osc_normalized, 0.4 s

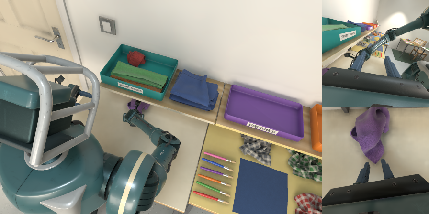R 549 6 57, 48 15 -86, 29 -96 0, 33. L 383 145 347, 10 -99 -8, -99 -10 -1, 54. Base. Camera -127 -306 1167, 59 14 -80, 33 -94 7

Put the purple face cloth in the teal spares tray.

[0.142, 0.052, -0.176, -0.014, 0.010, -0.009, 0.45, 0.000, 0.000, 0.000, 0.000, 0.000, 0.000, 0.02, 0.000, 0.000, 0.000]
